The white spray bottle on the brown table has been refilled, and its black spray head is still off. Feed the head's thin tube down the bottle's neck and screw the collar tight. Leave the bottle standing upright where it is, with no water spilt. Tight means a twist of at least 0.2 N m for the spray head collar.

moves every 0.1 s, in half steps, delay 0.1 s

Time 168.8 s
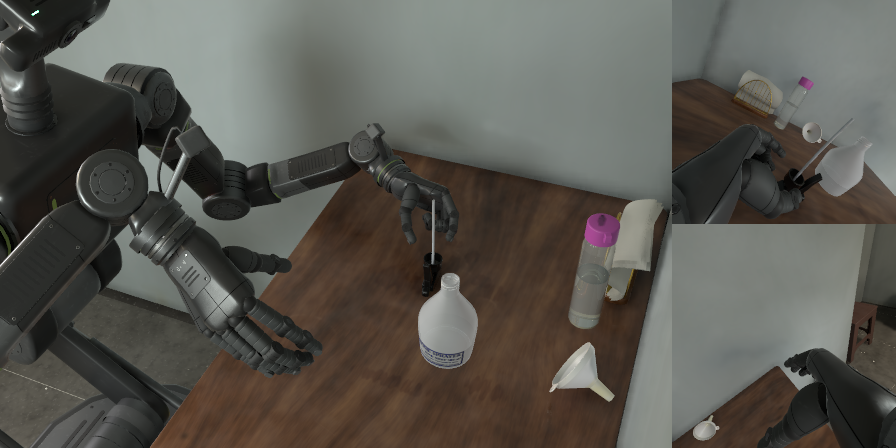C539 R479654405571565528526513404096t515488623i521606624m504606625r487607622l472604602e386654369 L529730522496535406401510508032t515485624i515421625m506456574r490460567l478461560e434743577

hold
L497502497
L498508492
L498514486
L499516482500498500500
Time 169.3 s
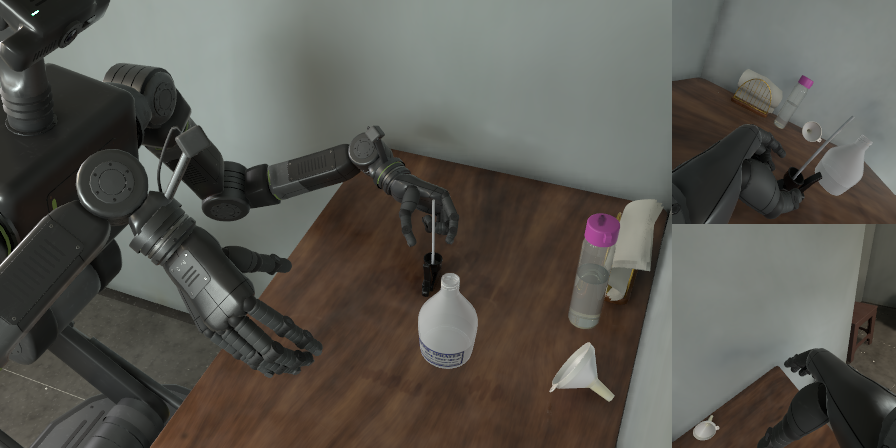C539 R479654405571565528526513404096t515488623i521606624m504606625r487607622l472604602e386654369 L529731521496535406401510508032t515485624i515421625m506456574r490460567l478461560e433743577

L498514480
L496512480
L496508480
L498508480
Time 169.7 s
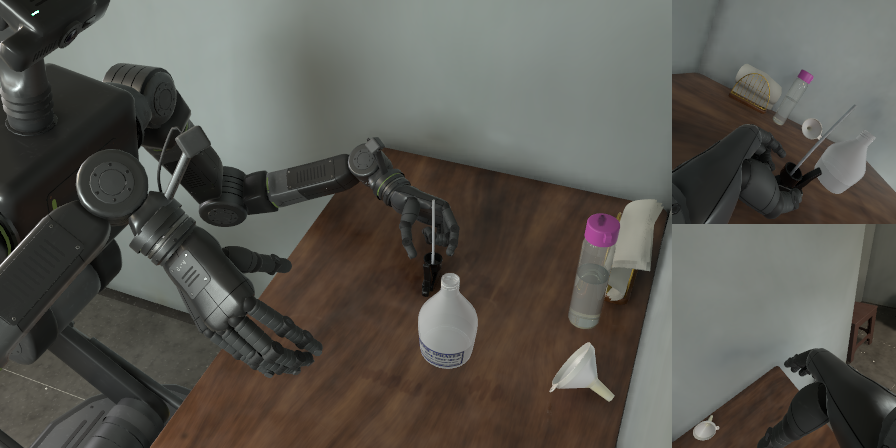C539 R479654405571565528526513404096t515488623i521606624m504606625r487607622l472604602e386654369 L529735516497535406401510507032t515485624i515421625m506456574r490460567l478461560e432745574

L498504486
L497504490
hold
hold
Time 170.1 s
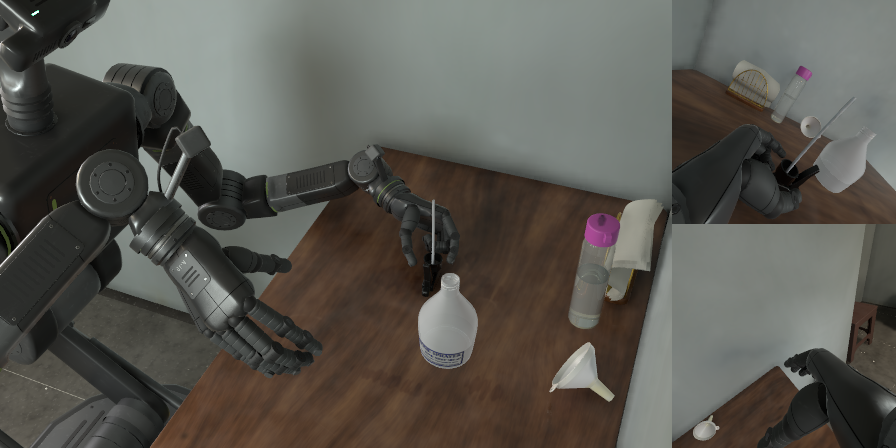C539 R479654405571565528526513404096t515488623i521606624m504606625r487607622l472604602e386654369 L528736513497535406401510507032t515485624i515421625m506456574r490460567l478461560e432745572

hold
Lt500495500i500504500
hold
Lt500495500i500504500
Lt500496500i500504500
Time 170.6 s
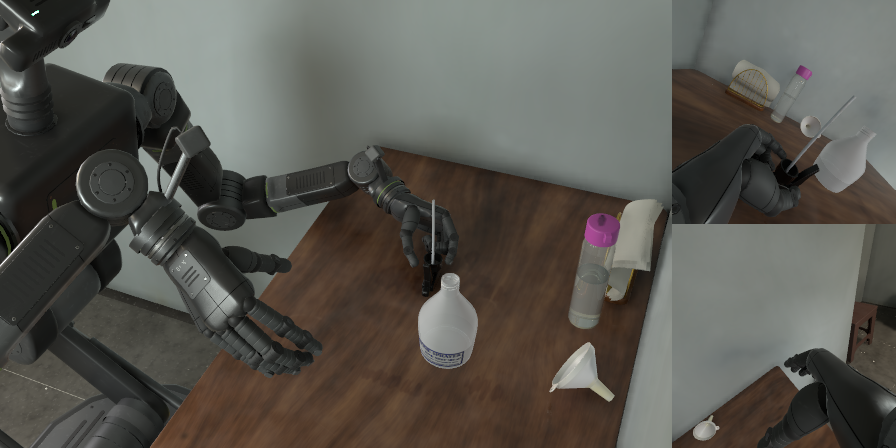C539 R479654405571565528526513404096t515488623i521606624m504606625r487607622l472604602e386654369 L528736513497535406401510507026t515481624i515424625m506456574r490460567l478461560e432745572

hold
Lt500497500i500503500
Lt500497500i500503500
Li500503500
